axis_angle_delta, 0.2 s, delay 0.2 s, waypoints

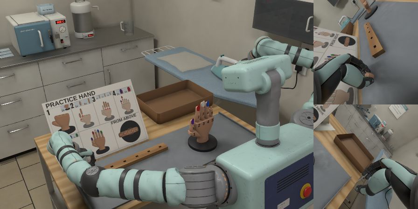R 519 -367 271, 0 0 -100, 100 9 0, 28, tips 12 19 105, 18 60 105, 3 59 105. L 608 379 32, 0 0 -100, -33 94 0, 12, tips 13 -28 104, 18 -52 105, 4 -52 105. Base. Camera -397 649 881, 75 -45 -49, -53 -85 -3

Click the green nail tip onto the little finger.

right position: 0.0 -0.1 0.0; rotation: 0.53 0.08 -0.84 0.6; thumb: 0.0 0.0 -0.1; index: 0.0 -0.1 -0.1; middle: 0.0 0.0 -0.1
left position: -0.9 -1.5 1.8; rotation: -0.03 -0.21 -0.98 0.4; gripper: 0.0; thumb: 0.1 -1.1 -0.4; index: 0.0 0.8 -0.2; middle: 0.0 0.5 -0.2
base: 0.1 -0.1 0.0
